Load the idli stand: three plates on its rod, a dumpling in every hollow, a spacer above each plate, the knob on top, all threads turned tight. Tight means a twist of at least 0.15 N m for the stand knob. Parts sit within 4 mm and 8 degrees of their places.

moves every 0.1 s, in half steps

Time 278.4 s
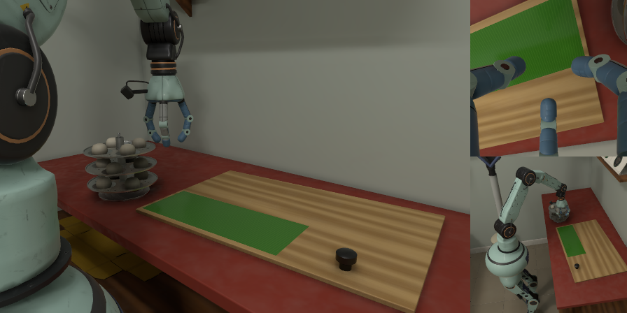C515 R459544453500600500494500600050t500467647i528517647m472516647e450432382

R581518432498486499500
R581518432498486499500
R583522433500484500500
R583524433500484500500
R581526432498486499500
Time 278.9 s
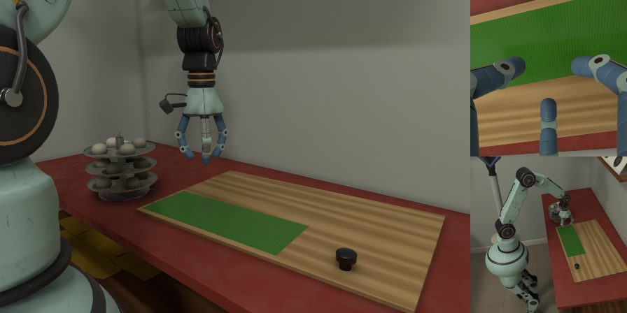C515 R483549435500600501480499598050t500467647i528517647m472516647e460428374

R580528433498486499500
R578532435498486499500
R578534435498486499500
R580534433498484499500
R581532435500484500500
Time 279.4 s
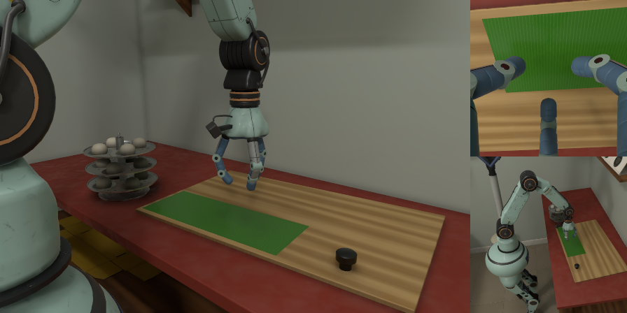C515 R505558417500600500466500594050t500467647i528517647m472516647e471430370

R581528435500486500500
R581526435498486499500
R581522435500484497500
R583522433500486497500
R583518433498486499500
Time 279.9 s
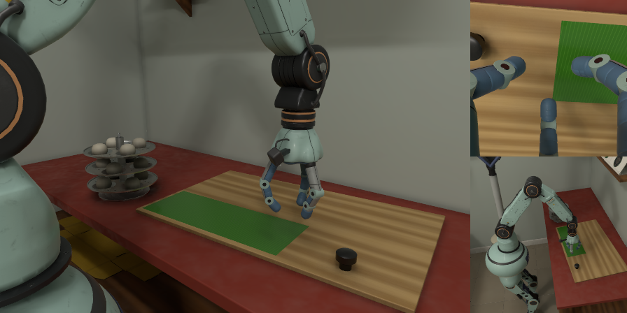C515 R528565399500600501453499588050t500467647i528517647m472516647e485435365

R581516435498486499500
R573514441500488500500
R559512453500490500500
R531506474
R511502493
